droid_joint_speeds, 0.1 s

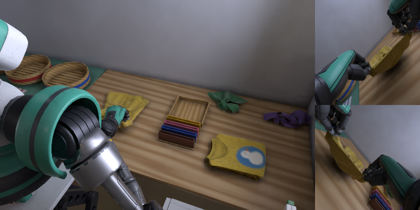R joints -17 43 -32 141 -24 -49 42, 362 -108 978, 50 1 -87, 81 34 47, 0, tips 15 40 125, 23 52 126, 4 51 126, -12 47 122, -28 49 110. L joints -7 40 -45 140 -31 -60 50, 357 72 982, 49 -1 -87, -83 28 -48, 0, tips 15 -50 121, 20 -57 127, 3 -52 124, -12 -48 122, -28 -50 109. Torso joints 373. Base. Camera -257 -536 1680, 71 29 -65, 35 -94 -3

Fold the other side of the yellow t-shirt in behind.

[-0.49, -0.05, 0.05, -0.20, -0.73, 0.48, 0.42, 1.00, 0.000, 0.000, 0.000, 0.000, 0.000, 0.000, 0.000, 0.000, 0.000, 0.000, 0.000, 0.000, 0.000, 0.000, 0.000, -0.41, 0.03, -0.12, -0.17, -0.79, 0.27, 0.47, 1.00, 0.000, 0.000, 0.000, 0.000, 0.000, 0.000, 0.000, 0.000, 0.000, 0.000, 0.000, 0.000, 0.000, 0.000, 0.000, 0.001, 0.000, 0.000, 0.00]
